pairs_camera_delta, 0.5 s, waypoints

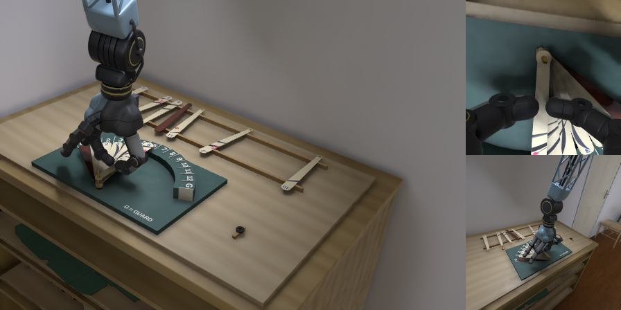R -256 24 1154, -14 83 54, -85 -38 36, 6, tips 0 -17 158, 30 111 168, 0 13 159, -30 112 168. Camera 1472, 7 -85 -52

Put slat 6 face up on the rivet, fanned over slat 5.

position x=-1 y=+10 z=+6 rotation rx=+0.1 ry=-0.3 rz=-0.2 grip=-6 thumb thumb_x=+0 thumb_y=+2 thumb_z=-1 index index_x=+0 index_y=+0 index_z=+0 middle middle_x=+0 middle_y=-4 middle_z=-2 ring ring_x=+0 ring_y=+5 ring_z=-4
